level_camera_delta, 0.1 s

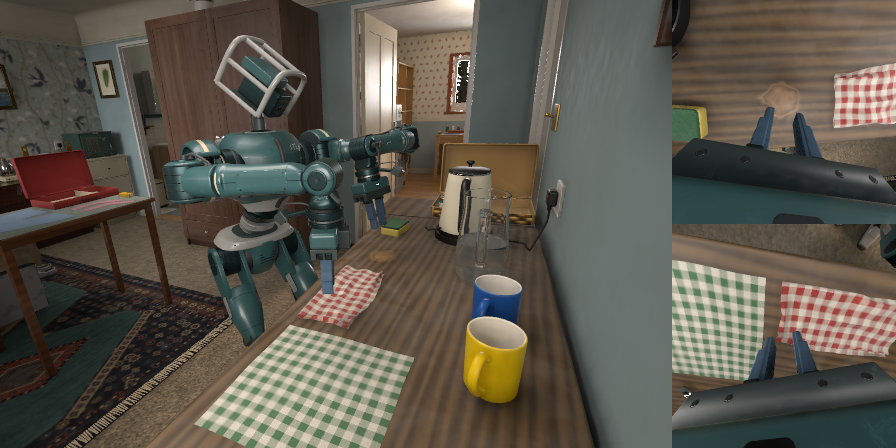R -27 325 602, 0 100 -1, 5 1 100, 25. L 107 312 917, 19 97 -14, -68 3 -74, 28. Base. Camera 413, -1 32 95, 100 4 0

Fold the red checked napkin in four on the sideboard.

R497497501500518499500 L503496518497481499500 B500500500
